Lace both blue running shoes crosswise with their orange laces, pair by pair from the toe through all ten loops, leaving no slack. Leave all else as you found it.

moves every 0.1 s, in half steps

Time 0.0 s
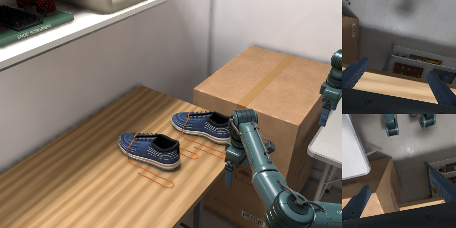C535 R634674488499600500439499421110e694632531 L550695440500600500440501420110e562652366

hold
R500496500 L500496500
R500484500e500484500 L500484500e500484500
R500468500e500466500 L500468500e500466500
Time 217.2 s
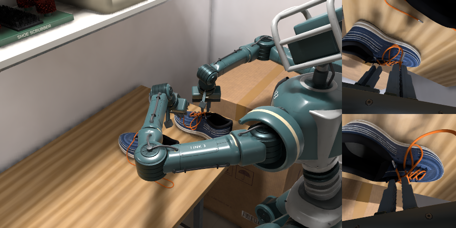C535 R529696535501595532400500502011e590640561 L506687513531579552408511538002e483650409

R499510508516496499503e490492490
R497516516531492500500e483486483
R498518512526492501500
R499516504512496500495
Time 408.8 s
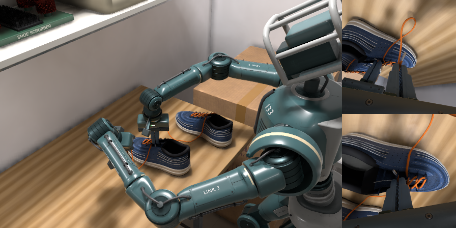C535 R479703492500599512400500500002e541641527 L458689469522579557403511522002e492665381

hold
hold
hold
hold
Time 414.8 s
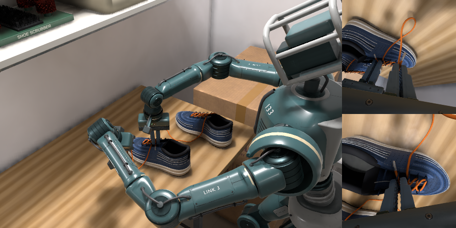C535 R479703492500600509400500499007e541642529 L458689469522579557403511522002e492665381

R498482502508496499500
R497486506518490501500
R496488509526486503500
R496488509530484502500
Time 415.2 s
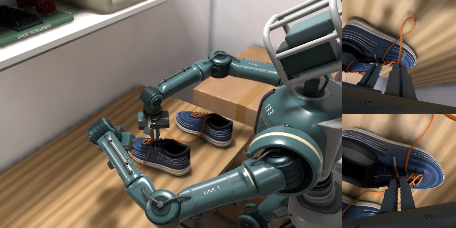C535 R479700493498598520400500493007e540639525 L458689469522579557403511522002e492665381

R497492508524486500504
hold
hold
hold
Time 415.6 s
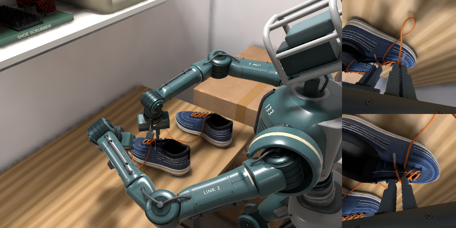C535 R478699494496595531401501487011e539637522 L458689469522579557403511522002e492665381

hold
hold
R506488511500488500503e507484518
R509476526500474500500e517472540 L502500502498496500500
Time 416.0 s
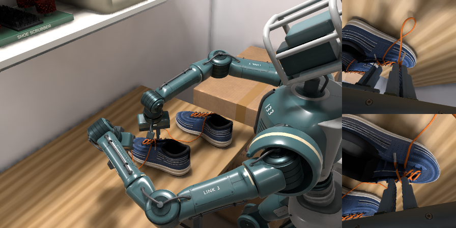C535 R479698495495595531401501484014e540636523 L458689469522579557403511522002e492665381

R517476542500458500500 L504500509494484497500
R521482553498446500500 L505502517489468494500
R522486557498440500500 L509504526480450488500
R522486557500440500500 L514504535474434485500
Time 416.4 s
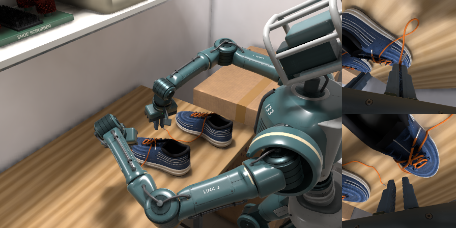C535 R482693505484595526414500449014e548632539 L459690472514583554401517499002e491664382

R522488555500440500500e554486573 L515504537472428485500
R521488551500442500500 L516504535472426485500
R518490544497442504500 L516502534472426485500
R514492535497442506500 L516502534472426485500
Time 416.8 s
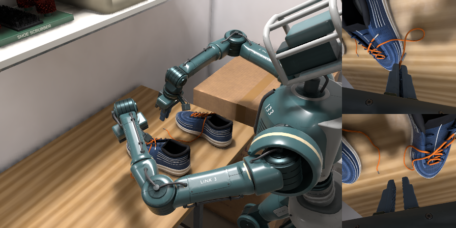C535 R487691516472595517444498417014e560630554 L463690480499592538419522445002e489660391

R513494529496442509500 L518502534472424485500e493470570
R510496520496442511500 L520504532472426485500
R508496514495442513500 L520502532474426485500
R505496507493442515500e550516536 L522502533474428485500
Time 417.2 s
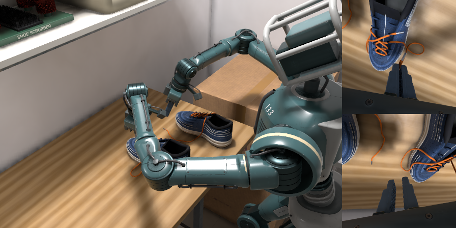C535 R489689521460592500485493401014e572634565 L467691487495599516463513408002e489655407

R505500505493442517500 L523504531478438488500
R507500505493442517500 L524508527481452490500
R508498503493442517500 L522514522489470492500
R508498503493442517500 L521518518495484495500
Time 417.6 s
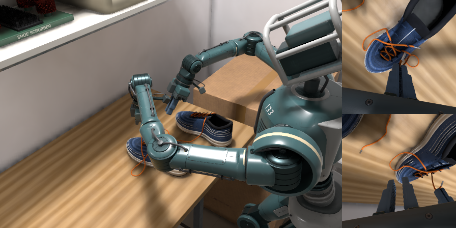C535 R491689522454586476528489405014e581640571 L472693493500600501498501400003e492653421

R508498503493442517500 L519522516
R508498503493446517500 L518522513
R506498503496466511500 L510514510500500500500
L504504503
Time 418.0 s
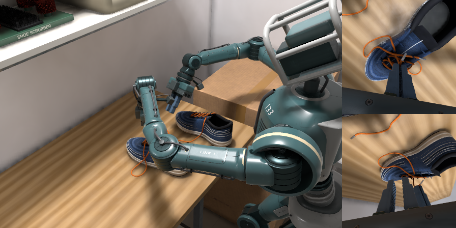C535 R492688523457579457561490421014e586646573 L475697496500600500501500400003e493656423

hold
hold
hold
hold
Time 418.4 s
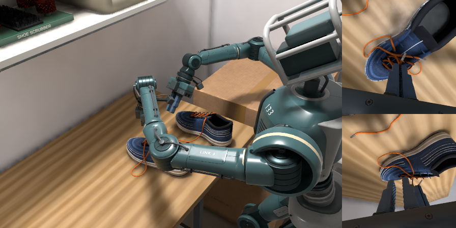C535 R492688523457579457561490421014e586646573 L475697496500600500501500400003e493656423

hold
L502506500500486498500
L502512500501472496500
L504516501501466494500
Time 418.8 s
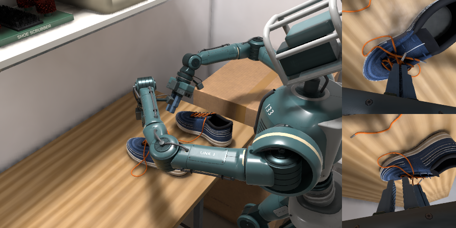C535 R492688523457579457561490421014e586646573 L476698496502600500511500401003e493657423

L504514499501468492500
L504512499503470494500
L502512498503474496500
L502508500500486498500
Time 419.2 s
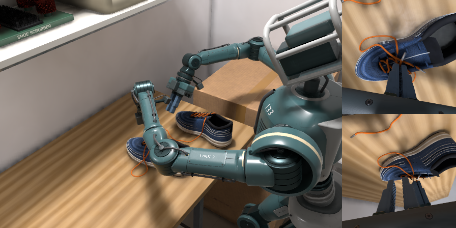C535 R492688523457579457561490421014e586646573 L477701495506600503533501406003e493660422

L500504500
L504502499500500500500
L509502496
L511502498e497498493
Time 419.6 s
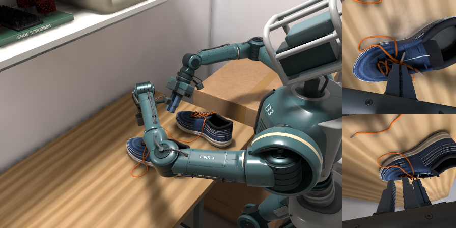C535 R492688523457579457561490421014e586646573 L478702495506600503535501406003e493660422

L508504499
L504502501
L500500500500498502500
L500500498494494511500
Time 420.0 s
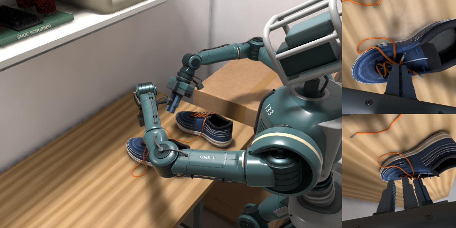C535 R492688523457579457561490421014e586646573 L479702495506600503535501406003e493660421

L498502498488490522500
L500502498486488530500
L500500498486486530500
L501502496484486530500
